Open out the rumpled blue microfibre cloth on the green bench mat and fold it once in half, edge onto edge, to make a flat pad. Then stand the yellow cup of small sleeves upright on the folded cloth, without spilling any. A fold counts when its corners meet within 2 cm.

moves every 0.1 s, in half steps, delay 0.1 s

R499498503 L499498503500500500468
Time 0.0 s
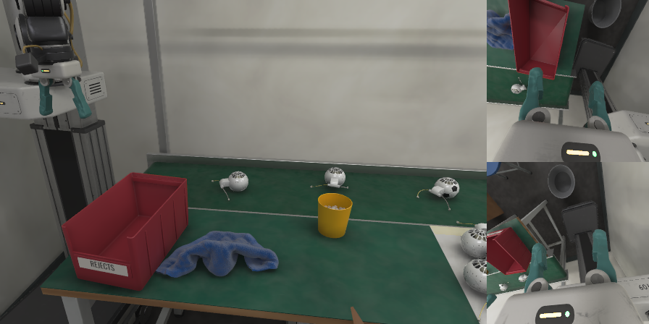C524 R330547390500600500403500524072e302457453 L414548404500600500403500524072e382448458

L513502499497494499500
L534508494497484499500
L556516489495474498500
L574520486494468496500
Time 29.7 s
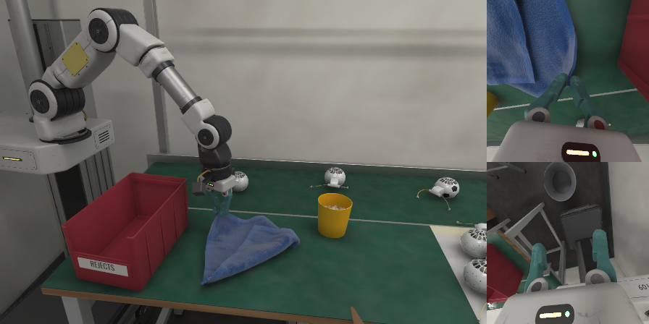C524 R330584391500600500403500524072e302494453 L487611419506600497421507561002e428511445

L516420476494486492500
L510426472492482492500
L504436470489476494500
L498442470484470498500
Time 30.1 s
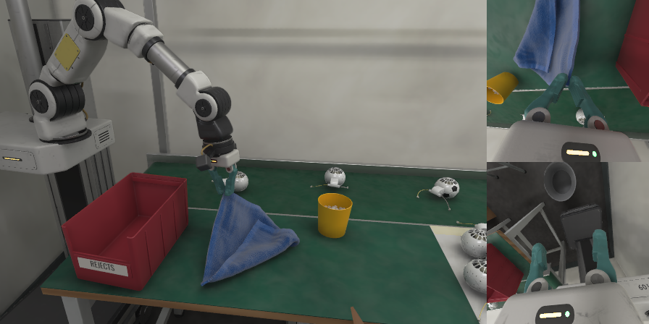C524 R330584391500600500403500524072e302494453 L490595413513599493415515551002e422504446

L494446466482466499500
L491446465482466499500
L491446465483466496500
L491446465483466496500
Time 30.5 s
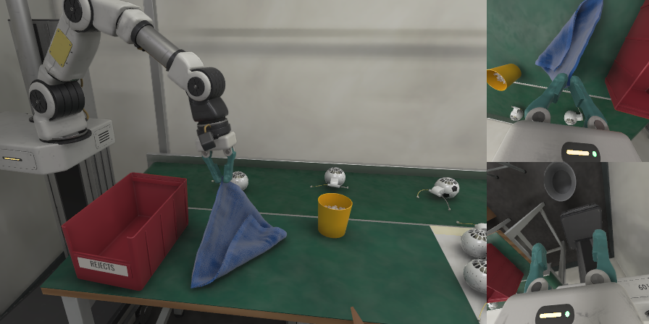C524 R330584391500600500403500524072e302494453 L489584406517597485406521527002e417500446

L491446465482466499500
L491446465482468499500
L491446465481468497500
L491444465481466497500
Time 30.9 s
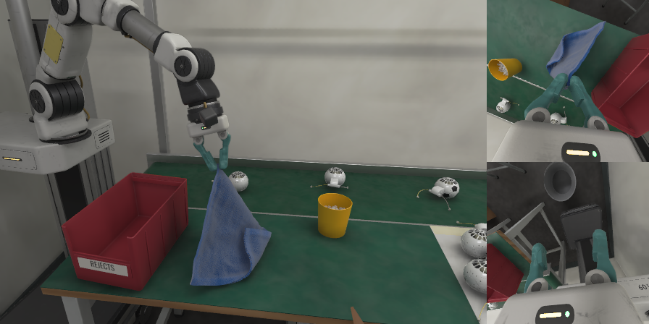C524 R330584390500600500403500524072e302494453 L488573398523595478403524501002e411497445

L491444465484466498500
L491446465484466498500
L491448465484466498500
L489450463481466497500
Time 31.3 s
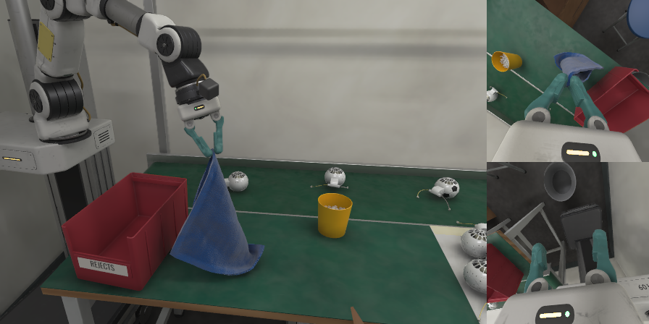C524 R330584390500600500403500524072e302494453 L486562390531591473406524475002e406494445

L487452464482468499500
L482458464483470501500
L477464462483472505500
L473470462482474508500
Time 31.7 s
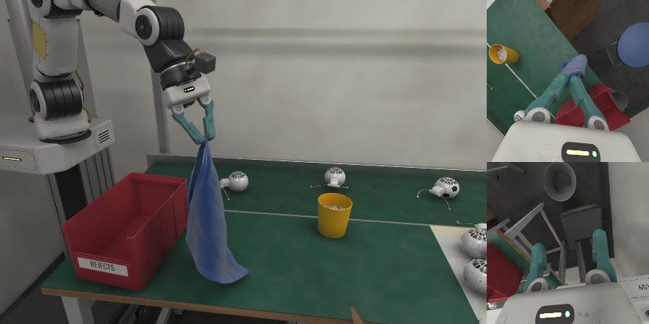C524 R330584390500600500403500524072e302494453 L483553382537588470415519451002e402493443

L470474461482476510500
L468478461483478512500
L469480463485480511500
L474484470486482508500
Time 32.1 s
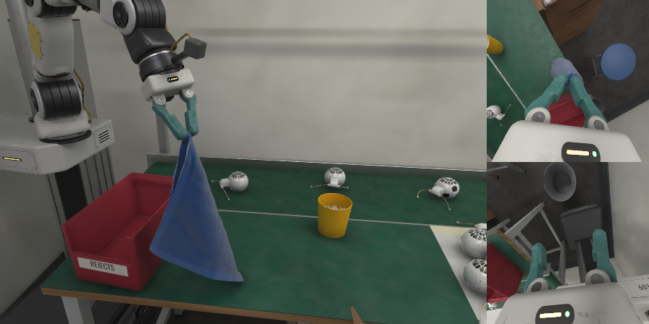C524 R330584390500600500403500524072e302494453 L477548373536587466424507436002e399492442

L484490483491488504500
hold
hold
L497498503
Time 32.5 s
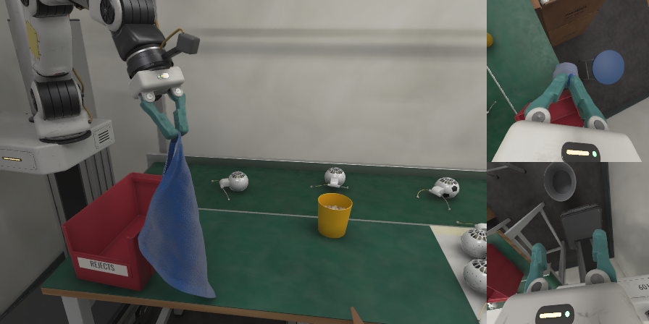C524 R330584390500600500403500524072e302494453 L475546369537586464428501430002e398492441

hold
hold
L499496503
hold
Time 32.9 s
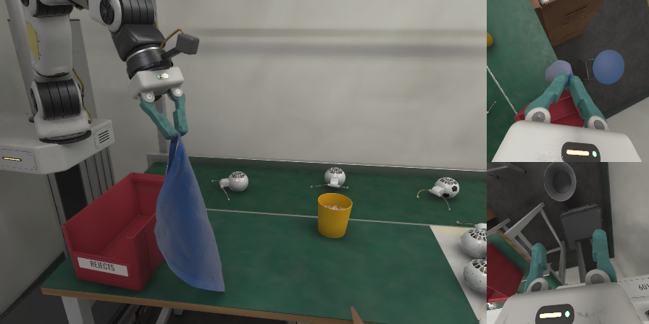C524 R330584390500600500403500524072e302494453 L474546369537586464428501430002e398492441

hold
hold
hold
hold
